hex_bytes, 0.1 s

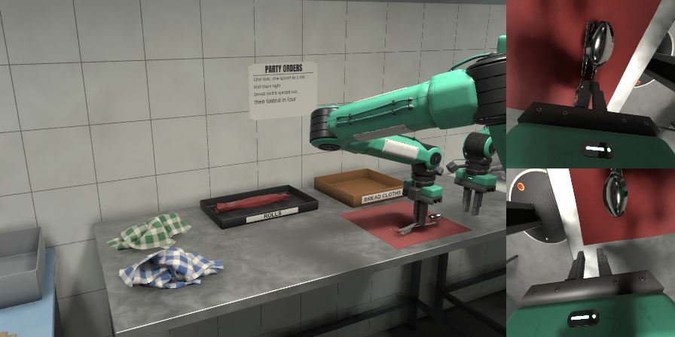R 672 505 1259, -4 100 -3, -41 1 91, 23. L 507 528 1239, 1 100 1, 48 0 -88, 7. Base. Camera 567, -1 27 96, 100 3 0

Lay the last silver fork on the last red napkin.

800800800800800800C957FA806846800800800F04800800800
